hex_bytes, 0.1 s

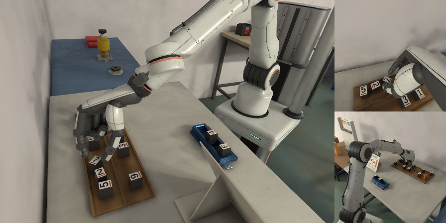R -153 406 410, -10 89 -44, -97 1 25, 18, tips 21 38 177, 21 95 178, 9 62 105, -14 57 93, -31 56 85. Base. Camera 1316, 4 54 84, 100 -7 0

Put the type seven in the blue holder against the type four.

7E6801835800800800DE8800800800800800800800800800800800800800800800800800800
